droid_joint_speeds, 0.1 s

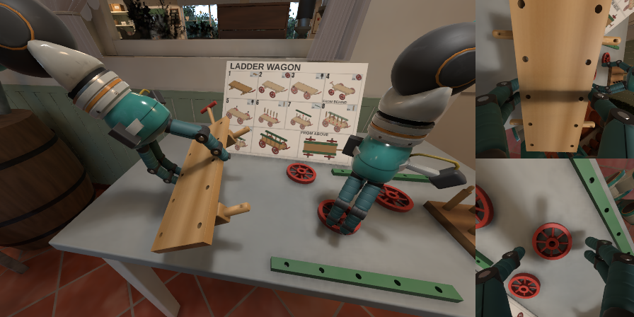R joints 89 65 -106 115 -101 55 117, 384 -229 795, 0 1 -100, -69 72 0, 94, tips 0 -56 145, 12 55 147, -12 55 147. L joints 61 57 -62 111 -97 50 -39, 431 58 866, 10 -59 -80, -20 -80 56, 98, tips 0 58 146, 12 -57 147, -12 -57 147. Torso joints 478. Base. Head -3 36. Camera 196 -4 1047, 81 -4 -58, -5 -100 0

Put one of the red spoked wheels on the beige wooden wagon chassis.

[0.00, 0.00, 0.00, -0.01, 0.00, 0.00, -0.01, 0.25, 0.000, 0.000, 0.000, 0.000, 0.000, 0.000, 0.000, 0.000, 0.000, -0.22, 0.07, 0.19, 0.10, 0.05, -0.29, 0.78, 0.34, 0.000, 0.000, 0.000, 0.000, 0.000, 0.000, 0.000, 0.000, 0.000, 0.000, 0.000, 0.000, 0.00, 0.00, 0.00]
